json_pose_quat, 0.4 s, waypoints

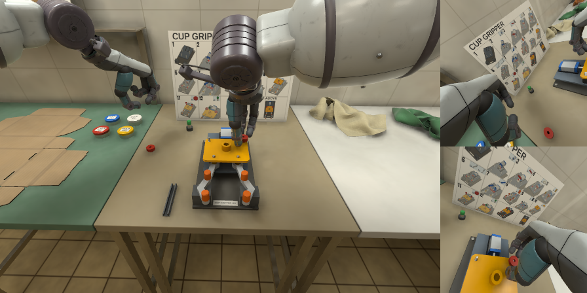R 721 -46 93, -1 -1 -100, 92 -40 0, 31, tips 22 33 153, 34 84 155, 9 84 155. L 823 247 124, 0 0 -100, -87 50 0, 8, tips 24 -38 133, 26 -78 136, 8 -54 93. Base. Camera 265 2 391, 80 2 -60, 2 -100 0
{"right": {"position": [0.721, -0.046, 0.093], "rotation": [0.003, 0.837, 0.547, -0.008], "gripper": 0.031, "thumb": [0.022, 0.033, 0.153], "index": [0.034, 0.084, 0.155], "middle": [0.009, 0.084, 0.155]}, "left": {"position": [0.823, 0.247, 0.124], "rotation": [0.001, -0.501, 0.866, 0.001], "gripper": 0.008, "thumb": [0.024, -0.038, 0.133], "index": [0.026, -0.078, 0.136], "middle": [0.008, -0.054, 0.093]}, "base": [0.000, 0.000, 0.000]}

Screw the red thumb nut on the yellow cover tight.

{"right": {"position": [0.720, -0.048, 0.093], "rotation": [-0.002, 0.565, 0.825, -0.003], "gripper": 0.032, "index": [0.033, 0.084, 0.155]}, "left": {"rotation": [0.000, -0.498, 0.867, -0.001], "gripper": 0.007, "thumb": [0.024, -0.038, 0.134], "index": [0.026, -0.078, 0.135]}, "base": [0.000, 0.000, 0.001]}
